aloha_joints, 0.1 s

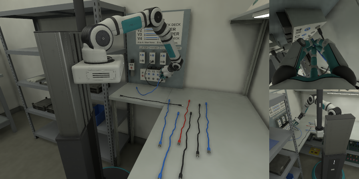R joints -37 68 74 75 53 102, 480 558 144, -31 73 -61, -61 -64 -46, 10, tips 0 -13 147, 12 -4 147, 8 10 147, -8 10 147, -12 -4 147. Torso joints 895. Base. Camera 224 -713 530, 1 93 -37, 100 -2 -2
[-0.644, 1.192, 1.297, 1.301, 0.925, 1.776, 0.07, 0.000, -0.013, 0.147, 0.012, -0.004, 0.147, 0.008, 0.010, 0.147, -0.008, 0.010, 0.147, -0.012, -0.004, 0.147, 0.895, 0.000, 0.000, 0.000]

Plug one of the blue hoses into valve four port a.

[-0.651, 1.206, 1.275, 1.309, 0.917, 1.781, 0.00, 0.000, -0.012, 0.146, 0.012, -0.004, 0.147, -0.005, 0.007, 0.141, 0.002, 0.007, 0.142, -0.012, -0.004, 0.147, 0.895, 0.000, 0.000, 0.000]
